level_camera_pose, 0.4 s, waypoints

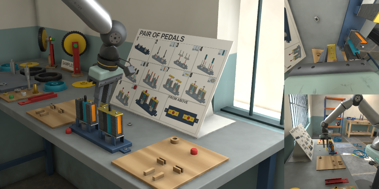R -133 358 1065, -22 96 16, -58 0 -81, 26. Camera 1196, 0 30 95, 100 1 0
R467589516478596516442500419026

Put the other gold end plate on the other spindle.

R464573506480596519430500429000
